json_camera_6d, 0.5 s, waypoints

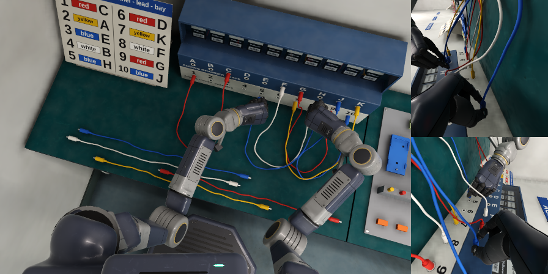R 339 -88 1082, 22 -61 76, -96 -28 5, 2, tips 14 34 125, 17 57 126, 6 45 64, -10 42 57, -22 41 52. L 173 -112 1173, 25 -60 76, -96 -25 12, 2, tips 15 -35 124, 16 -58 126, 6 -45 64, -10 -42 57, -22 -41 52. Base. Camera 1148, -1 -28 -96
{"right": {"position": [0.339, -0.088, 1.082], "rotation": [-0.181, 0.739, 0.648, -0.959, -0.277, 0.049], "gripper": 0.002, "thumb": [0.014, 0.034, 0.125], "index": [0.017, 0.057, 0.126], "middle": [0.006, 0.045, 0.064], "ring": [-0.010, 0.042, 0.057], "little": [-0.022, 0.041, 0.052]}, "left": {"position": [0.173, -0.112, 1.173], "rotation": [-0.117, 0.757, 0.642, -0.960, -0.252, 0.122], "gripper": 0.002, "thumb": [0.015, -0.035, 0.124], "index": [0.016, -0.058, 0.126], "middle": [0.006, -0.045, 0.064], "ring": [-0.010, -0.042, 0.057], "little": [-0.022, -0.041, 0.052]}, "base": [0.000, 0.000, 0.000]}

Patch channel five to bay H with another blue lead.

{"right": {"position": [0.339, -0.088, 1.082], "rotation": [-0.181, 0.740, 0.648, -0.959, -0.278, 0.049], "gripper": 0.000, "thumb": [0.016, 0.044, 0.122], "index": [0.017, 0.048, 0.124], "middle": [0.006, 0.045, 0.063], "ring": [-0.010, 0.043, 0.057], "little": [-0.021, 0.041, 0.053]}, "left": {"position": [0.175, -0.118, 1.177], "rotation": [-0.118, 0.757, 0.642, -0.960, -0.252, 0.122], "gripper": 0.000, "thumb": [0.016, -0.046, 0.121], "index": [0.018, -0.046, 0.122], "middle": [0.006, -0.045, 0.063], "ring": [-0.010, -0.043, 0.056], "little": [-0.021, -0.041, 0.052]}, "base": [0.000, 0.000, 0.000]}
